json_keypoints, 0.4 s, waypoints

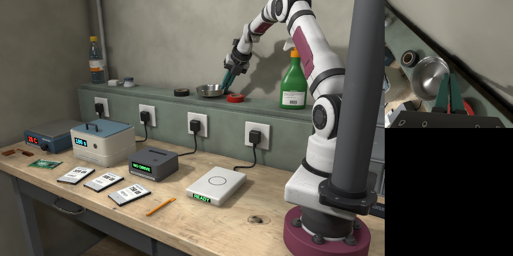R 469 -413 220, 52 -21 -83, -73 -62 -31, 4. Camera -91 629 470, 53 -78 -33, -83 -56 -3
{"arm": {"points": [406.3, -388.0, 318.8, 477.9, -405.6, 223.4, 460.6, -420.2, 216.1]}}

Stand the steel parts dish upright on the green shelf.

{"arm": {"points": [405.4, -388.3, 314.4, 483.6, -400.8, 222.1, 454.8, -425.3, 209.6]}}
